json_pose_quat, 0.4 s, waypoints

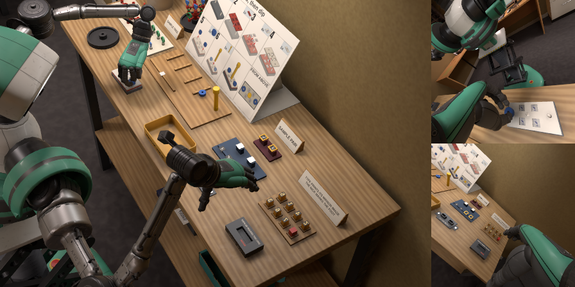R 362 -472 262, 0 0 -100, 100 0 0, 96, tips 15 -12 123, 21 106 124, 4 106 125, -13 107 122, -28 104 102. L 508 188 50, 0 1 -100, 91 42 0, 14, tips 18 -31 125, 24 -60 125, 6 -60 125, -10 -40 66, -22 -39 59. Base. Camera -129 -1064 1292, 41 52 -75, 79 -61 1
{"right": {"position": [0.362, -0.472, 0.262], "rotation": [0.001, 0.707, 0.707, 0.001], "gripper": 0.096, "thumb": [0.015, -0.012, 0.123], "index": [0.021, 0.106, 0.124], "middle": [0.004, 0.106, 0.125], "ring": [-0.013, 0.107, 0.122], "little": [-0.028, 0.104, 0.102]}, "left": {"position": [0.508, 0.188, 0.050], "rotation": [0.001, -0.541, -0.841, -0.003], "gripper": 0.014, "thumb": [0.018, -0.031, 0.125], "index": [0.024, -0.060, 0.125], "middle": [0.006, -0.060, 0.125], "ring": [-0.010, -0.040, 0.066], "little": [-0.022, -0.039, 0.059]}, "base": [0.000, 0.000, 0.000]}

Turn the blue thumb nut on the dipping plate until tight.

{"right": {"position": [0.365, -0.472, 0.262], "rotation": [0.000, 0.707, 0.707, 0.000]}, "left": {"position": [0.510, 0.187, 0.038], "rotation": [0.007, -0.837, -0.547, 0.003], "gripper": 0.023, "thumb": [0.013, -0.022, 0.126], "little": [-0.021, -0.038, 0.059]}, "base": [0.000, 0.000, -0.001]}
